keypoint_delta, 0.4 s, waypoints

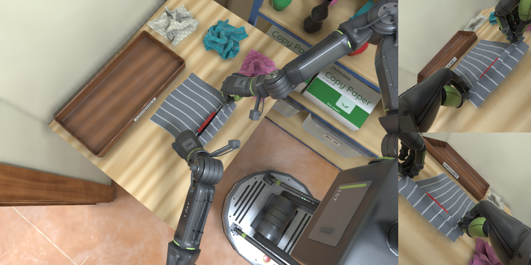R 110 874 345, -6 100 -1, -89 -4 44, 0, tips 15 43 125, 23 48 125, 4 50 126, -12 47 122, -27 49 110. L -17 875 183, 1 100 4, 55 3 -83, 0, tips 15 -44 122, 21 -57 125, 4 -53 124, -13 -51 122, -28 -52 110. Base. Camera 933, 1 97 25, 100 -1 0

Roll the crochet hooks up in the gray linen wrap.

R500500500t501516494i498491496m501493496r500500500l500500500 L500500500502500496497500503t501492497i500508497m500501499r500500500l500500500 B500500500
